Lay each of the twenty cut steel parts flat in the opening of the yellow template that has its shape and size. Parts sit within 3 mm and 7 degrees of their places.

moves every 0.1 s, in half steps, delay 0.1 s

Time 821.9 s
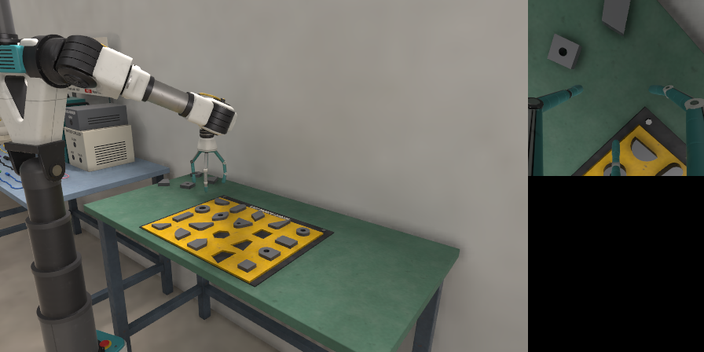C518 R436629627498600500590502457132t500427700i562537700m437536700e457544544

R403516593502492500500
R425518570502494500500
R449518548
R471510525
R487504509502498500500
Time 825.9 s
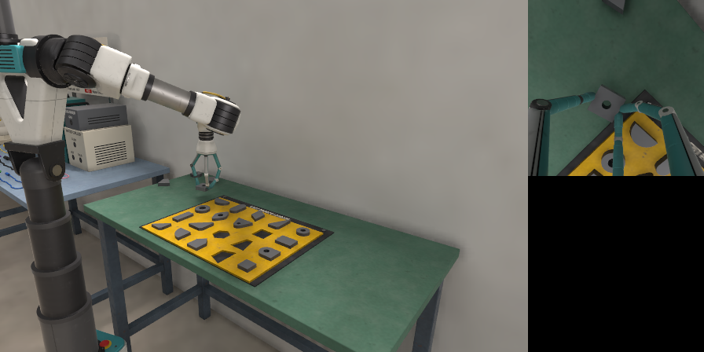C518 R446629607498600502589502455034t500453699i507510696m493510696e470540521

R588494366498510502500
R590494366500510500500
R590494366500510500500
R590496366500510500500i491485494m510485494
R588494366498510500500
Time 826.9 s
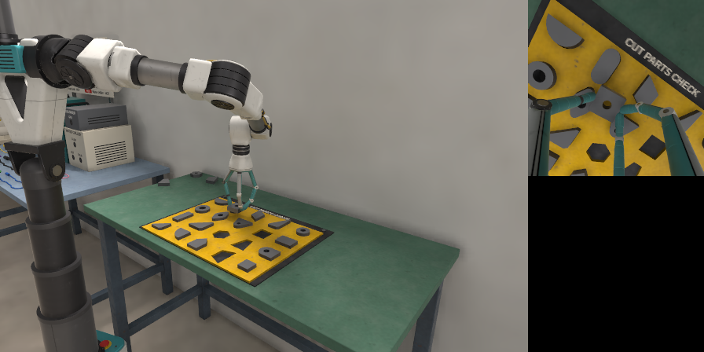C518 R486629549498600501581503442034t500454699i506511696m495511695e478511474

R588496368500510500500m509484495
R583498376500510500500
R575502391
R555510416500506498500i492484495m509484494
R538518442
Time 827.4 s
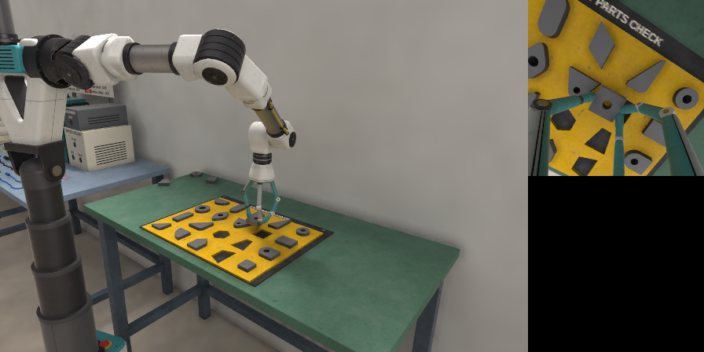C518 R501630528497600501578503438034t500453699i506510696m495510696e475498465

R519522468
R506524485
R500518496
R496508498
hold
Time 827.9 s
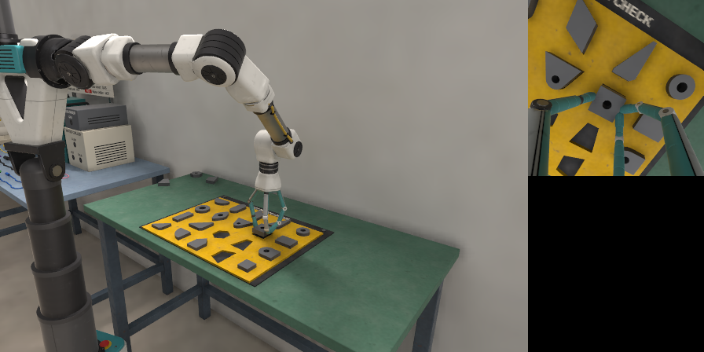C518 R504635524498600501578502437034t500453699i506510696m495510696e475499466

Ri492483494m508483494
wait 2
R496496498
R496498498
R494502499
R496504498
R496508498
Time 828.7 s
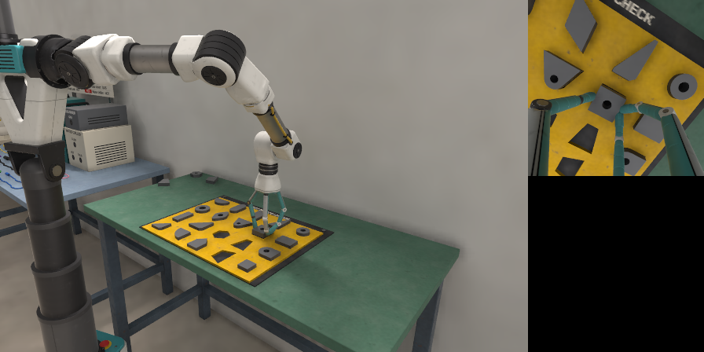C518 R504636524498600501578502437034t500453699i506510696m495510696e476500466

R496510498
R496510498m507482494
hold
R496494500
hold
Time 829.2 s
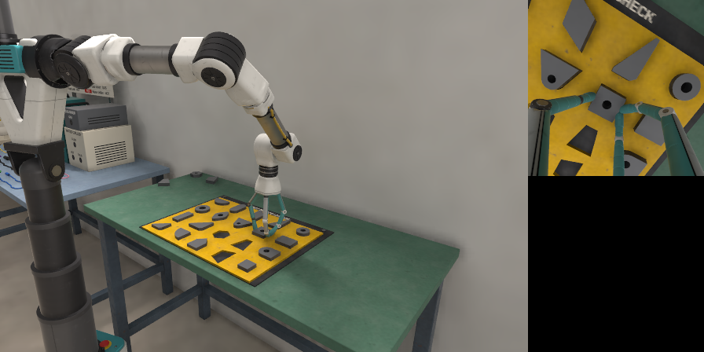C518 R504637524498600502577503437034t500453699i506510696m495510696e476501466

hold
Ri493483494
hold
hold
Rt500513499i496492498m504492498
R496494498t500501500i500500501m500500501
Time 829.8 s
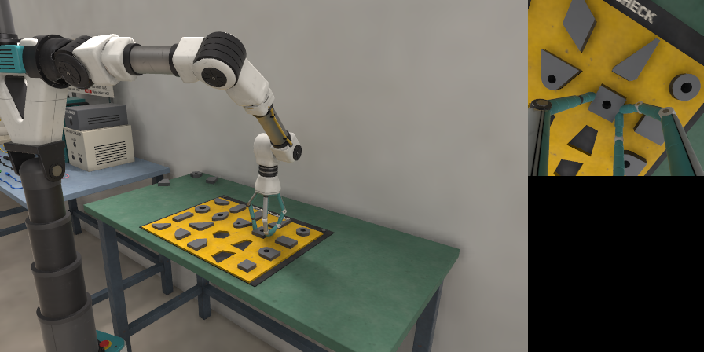C518 R504637524498600501578502437034t500453699i506510696m495510696e476500466

R496486498t500499500i501500500m499500500
R496478498t500499500i501500500m499500500
R496468500t500499500i502500499m498500499
R496464500t500498500i503501500m497501500
R489466509t500492500i515506502m485506502
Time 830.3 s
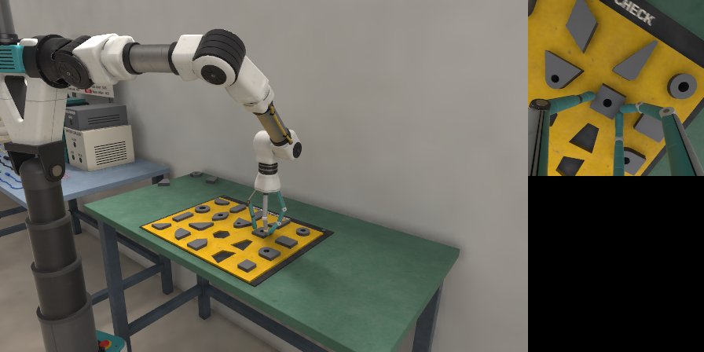C518 R504634524498600501578502437038t500451699i508511696m493511696e475498465

R476470521t500487500i526511503m474511503
R455476545500498500500t500485500i532514502m467514502
R433482569500496500500t500491500i523510501m476510501
R413488594500494500500t500498500i513505500
R399494609500494500500t500502500
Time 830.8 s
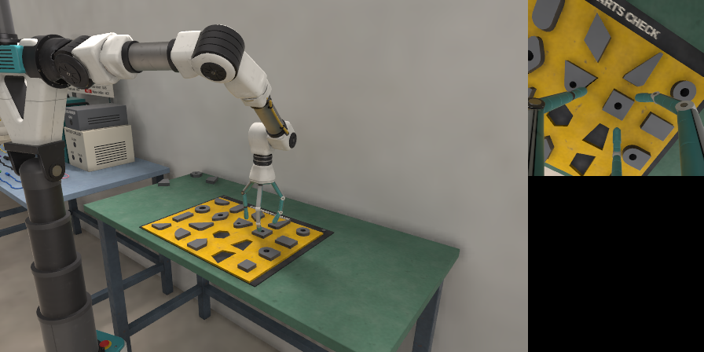C518 R497629532498600501578502438098t500434699i543526699m457526699e476499466

R392496616500494500500t500504500m498500500
R388496621498494498500t500504500
R388496621500494498500t500504500
R388496621500494498500t500504500
R388496621500494500500t500505500
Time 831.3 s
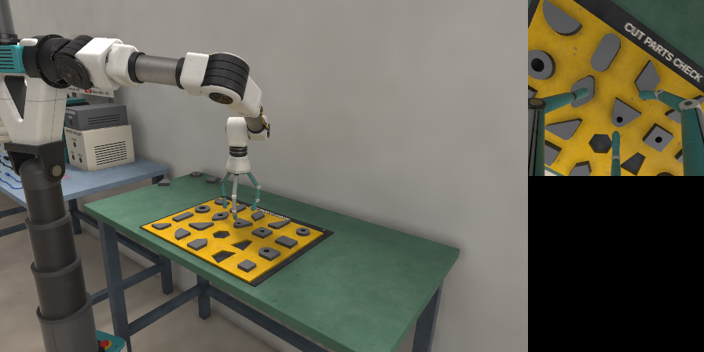C518 R475629556498600501581502441097t500440699i545526699m454526699e478516478

R386496623500492500500t500505500e494592599
R386496623500492498500t500504500e489586608
R388496621500492498500t500503500
R388496621500494498500
R388496619500494498500
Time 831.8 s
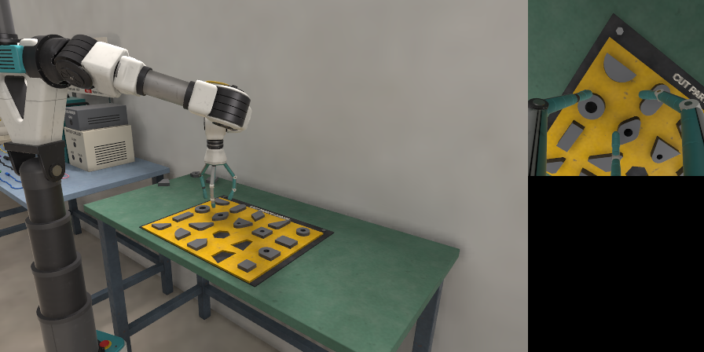C518 R450629584499600500584501446093t500446699i545526699m454526699e475535501

R386496621500494500500
R386496621500492500500
R386496621
R388496621502494498500
R386496619502494498500
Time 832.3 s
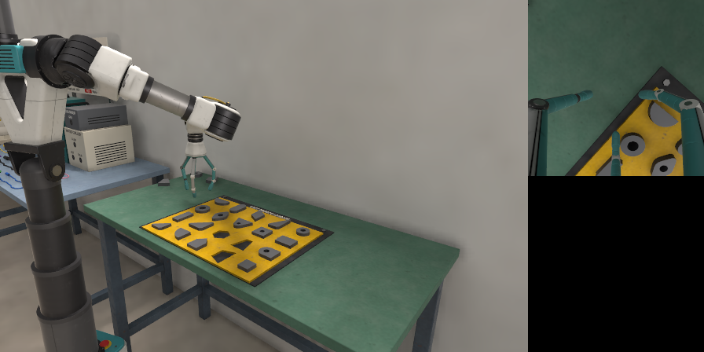C518 R429629606498600500586501449093t500446699i545526699m454526699e464547528

R388496619502492498500
R386496619500492498500
R388498619500492498500
R386500621
R390504618502494500500
